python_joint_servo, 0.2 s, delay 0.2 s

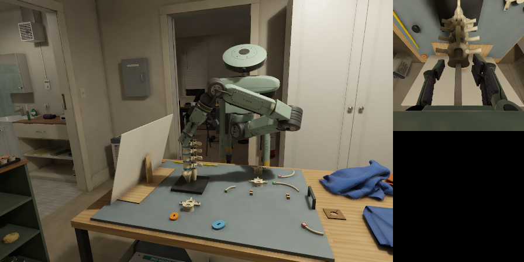R joints -46 107 61 105 52 82 -159, 635 -199 1095, -1 -53 -85, 100 -1 -1, 60. Torso joints 618. Base. Camera 1514 111 1355, -93 -28 -24, -28 96 -4
arm.servo_j([-0.805, 1.865, 1.072, 1.827, 0.915, 1.431, -2.770])
arm.gripper.move(0.060)
torso.move(0.618)
base.move(0.000, 0.000, 0.000)

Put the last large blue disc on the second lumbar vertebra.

arm.servo_j([-0.835, 1.863, 1.037, 1.674, 0.877, 1.614, -2.570])
